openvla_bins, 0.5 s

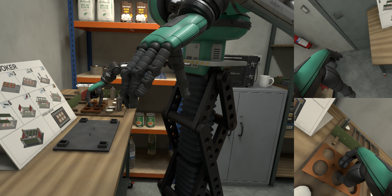R -276 36 1070, -3 97 25, -100 -4 2, 24, tips 15 27 124, 24 66 125, 6 66 125, -10 40 66, -22 40 60. L 20 -5 347, -3 97 23, 88 -9 47, 96, tips 15 12 123, 21 -106 124, 4 -106 125, -13 -107 122, -28 -104 102. Base. Camera 1191, 3 -97 -24

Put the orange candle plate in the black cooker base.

128 129 128 128 128 128 36 128 131 128 128 124 128 128 124 128 128 128 128 128 128 128 128 128 128 128 128 128 255 128 128 128 128 128 128 128 128 128 128 128 128 128 128 128 128 128 128
